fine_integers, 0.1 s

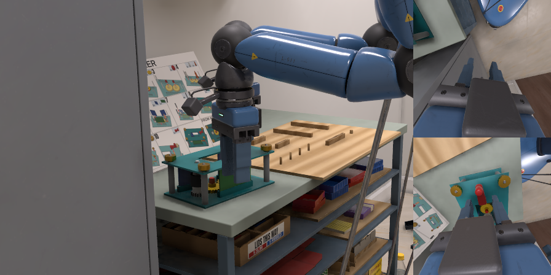R 437 -76 117, 0 -1 -100, -96 28 0, 45. L 289 216 128, 0 0 -100, -81 59 0, 39. Base. Camera -204 1116 451, 51 -83 -24, -86 -51 -4
43750,-7632,11708,18828,-25071,150,4485,28948,21553,12789,-14217,27986,30,3882,0,0,0

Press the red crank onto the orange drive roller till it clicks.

43200,-8716,14705,18819,-25060,148,4485,28928,21547,12799,-14216,27983,28,3882,-10,1,0
